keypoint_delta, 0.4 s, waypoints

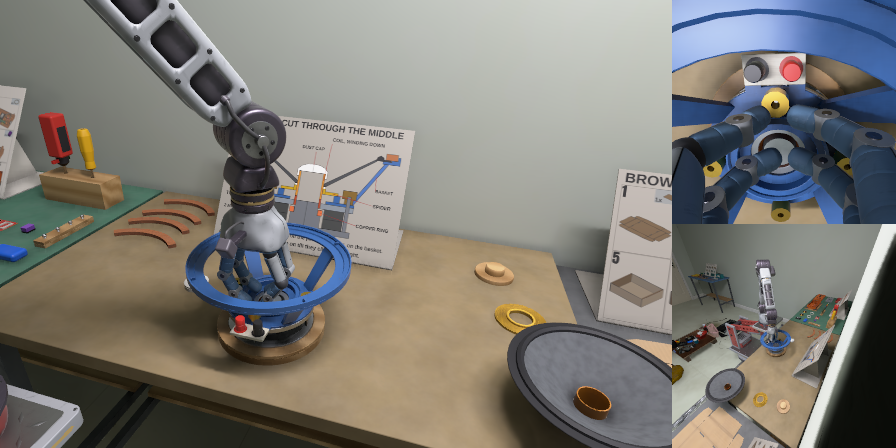R -103 396 540, 1 100 0, -97 1 26, 12, tips 18 -17 146, 18 10 144, -18 10 144, -18 -10 144. Base. Camera 488, 2 45 89, 100 -5 0

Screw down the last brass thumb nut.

R512501490488501503510500497t501509498i500493499m500493498r500507499 B500500500
